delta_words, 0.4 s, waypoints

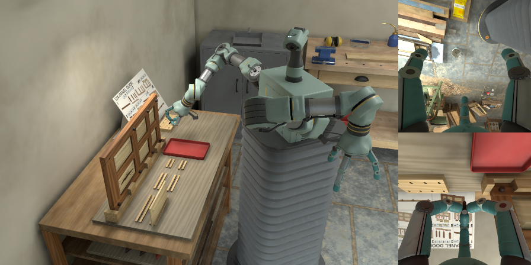R -179 1056 1793, -56 81 16, -62 -29 -73, 10, tips 0 -13 132, 11 6 131, -11 6 132. L 427 729 909, 0 100 0, -35 0 94, 142, tips 0 82 147, 71 -41 147, -71 -41 147. Base. Camera 2012, -1 53 85, 100 3 0

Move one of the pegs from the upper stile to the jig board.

R left 12 down 26 away 55 tipnear 5 tipright 19 close 10t500505498i493496495m507495496 L left 1 B500500500
